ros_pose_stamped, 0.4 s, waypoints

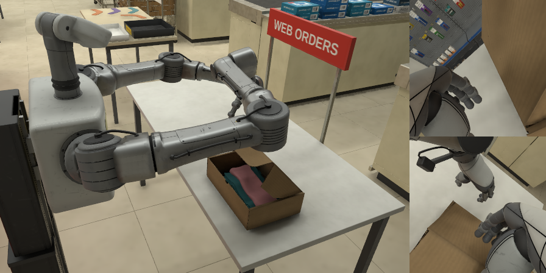R 609 68 1097, -39 0 -92, 92 2 -39, 82, tips 11 2 134, 25 100 136, 6 100 136, -12 101 132. L 802 142 940, 17 3 -98, -16 99 0, 69, tips 12 -8 134, 25 -94 136, 7 -94 136, -11 -94 131. Base. Camera 41 -874 1696, 35 78 -52, 92 -40 3
right_pose: {position: {x: 0.6089, y: 0.0675, z: 1.0965}, orientation: {x: -0.686, y: -0.701, z: 0.139, w: 0.139}}
right_gripper: {position: 0.0818}
right_thumb: {thumb_x: 0.0106, thumb_y: 0.0018, thumb_z: 0.1341}
right_index: {index_x: 0.0247, index_y: 0.0999, index_z: 0.1359}
right_middle: {middle_x: 0.0062, middle_y: 0.0997, middle_z: 0.1356}
right_ring: {ring_x: -0.0116, ring_y: 0.1005, ring_z: 0.1315}
left_pose: {position: {x: 0.8022, y: 0.1417, z: 0.9398}, orientation: {x: -0.082, y: 0.993, z: 0.006, w: 0.087}}
left_gripper: {position: 0.0694}
left_thumb: {thumb_x: 0.0116, thumb_y: -0.0081, thumb_z: 0.1338}
left_index: {index_x: 0.0246, index_y: -0.0936, index_z: 0.1355}
left_middle: {middle_x: 0.0066, middle_y: -0.0936, middle_z: 0.1356}
left_ring: {ring_x: -0.0114, ring_y: -0.0938, ring_z: 0.1313}
base: {forward: 0.0000, left: 0.0000, turn_left: 0.000}

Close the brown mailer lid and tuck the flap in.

right_pose: {position: {x: 0.6094, y: 0.0659, z: 1.0946}, orientation: {x: -0.686, y: -0.700, z: 0.139, w: 0.139}}
right_gripper: {position: 0.0799}
right_thumb: {thumb_x: 0.0106, thumb_y: 0.0038, thumb_z: 0.1340}
right_index: {index_x: 0.0246, index_y: 0.0993, index_z: 0.1358}
right_middle: {middle_x: 0.0062, middle_y: 0.0995, middle_z: 0.1356}
right_ring: {ring_x: -0.0116, ring_y: 0.0985, ring_z: 0.1315}
left_pose: {position: {x: 0.8007, y: 0.1385, z: 0.9356}, orientation: {x: -0.083, y: 0.993, z: 0.006, w: 0.087}}
left_gripper: {position: 0.0692}
left_thumb: {thumb_x: 0.0114, thumb_y: -0.0086, thumb_z: 0.1337}
left_index: {index_x: 0.0246, index_y: -0.0930, index_z: 0.1355}
left_middle: {middle_x: 0.0066, middle_y: -0.0934, middle_z: 0.1348}
left_ring: {ring_x: -0.0115, ring_y: -0.0939, ring_z: 0.1313}
base: {forward: 0.0000, left: -0.0001, turn_left: 0.000}
